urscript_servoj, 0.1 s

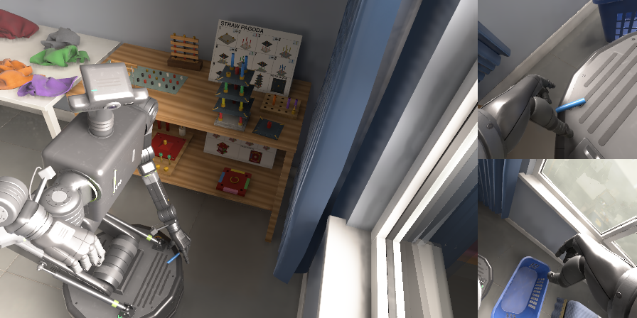R joints 92 129 -22 141 131 -84 23, 207 -337 1030, 0 0 -100, 100 8 0, 23, tips 15 20 125, 15 73 125, 7 44 74, -10 40 66, -22 39 59. L joints -5 17 -35 61 -29 1 51, 206 136 266, -8 -16 -98, -94 35 2, 71, tips 15 12 123, 15 -106 124, 6 -44 74, -10 -40 66, -21 -39 59. Torso joints 151. Base. Camera 577 -651 1757, -12 70 -70, 97 25 8
servoj([1.6122, 2.2540, -0.3835, 2.4536, 2.2861, -1.4624, 0.3946]) # right
rq_move(193) # right
set_thumb([0.015, 0.020, 0.125]) # right
set_index([0.015, 0.073, 0.125]) # right
set_middle([0.007, 0.044, 0.074]) # right
set_ring([-0.010, 0.040, 0.066]) # right
set_little([-0.022, 0.039, 0.059]) # right
servoj([-0.0935, 0.2959, -0.6027, 1.0567, -0.5003, 0.0141, 0.8855]) # left
rq_move(65) # left
set_thumb([0.015, 0.012, 0.123]) # left
set_index([0.015, -0.106, 0.124]) # left
set_middle([0.006, -0.044, 0.074]) # left
set_ring([-0.010, -0.040, 0.066]) # left
set_little([-0.021, -0.039, 0.059]) # left
set_torso([0.151])
set_base([0.000, 0.000, 0.0000])

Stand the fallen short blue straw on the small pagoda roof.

set_index([0.015, 0.074, 0.125]) # right
set_little([-0.021, 0.039, 0.059]) # right
servoj([-0.0790, 0.3191, -0.6456, 1.0586, -0.4942, 0.0105, 0.8918]) # left
set_index([0.015, -0.105, 0.124]) # left
